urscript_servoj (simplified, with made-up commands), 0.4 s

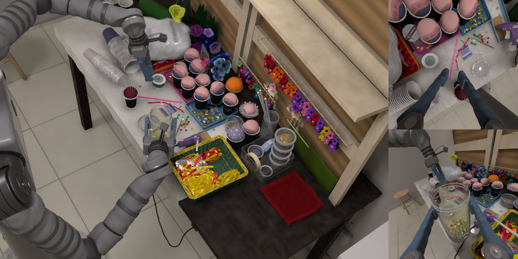R joints 18 13 -21 108 -136 72 -59, 547 38 946, 37 87 -31, 92 -39 0, 77. L joints 78 56 -88 88 -115 79 -18, 606 328 882, 18 -20 -96, -47 -88 9, 24. Camera 182 -908 2234, 28 54 -79, 92 -38 7
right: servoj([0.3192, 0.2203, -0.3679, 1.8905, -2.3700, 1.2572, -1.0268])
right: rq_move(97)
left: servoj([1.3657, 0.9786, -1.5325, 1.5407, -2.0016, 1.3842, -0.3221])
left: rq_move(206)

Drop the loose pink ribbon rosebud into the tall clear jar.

right: rq_move(116)
left: servoj([1.2915, 1.0404, -1.5178, 1.4597, -1.8498, 1.2788, -0.8052])
